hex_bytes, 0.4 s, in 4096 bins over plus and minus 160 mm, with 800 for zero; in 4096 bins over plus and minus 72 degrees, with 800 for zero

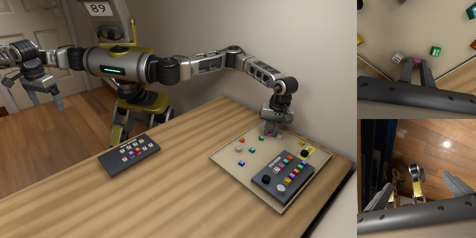R -497 425 663, 0 100 0, -95 0 32, 110. L 367 540 636, 0 100 0, -97 0 26, 17. Base. Camera 563, 0 59 80, 100 0 0

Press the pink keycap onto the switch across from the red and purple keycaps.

800800800800800800000980A1064E7F87FF858EB2800800800
